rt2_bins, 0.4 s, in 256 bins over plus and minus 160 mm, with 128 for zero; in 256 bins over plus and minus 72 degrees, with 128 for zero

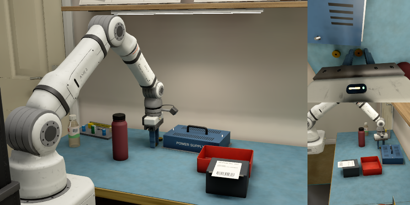R 667 -90 14, 1 -1 -100, -100 -5 -1, 34. Base. Camera -681 -627 546, 90 36 -24, 37 -93 -2

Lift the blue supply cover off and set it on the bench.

0 128 128 135 128 128 128 177 128 128 128
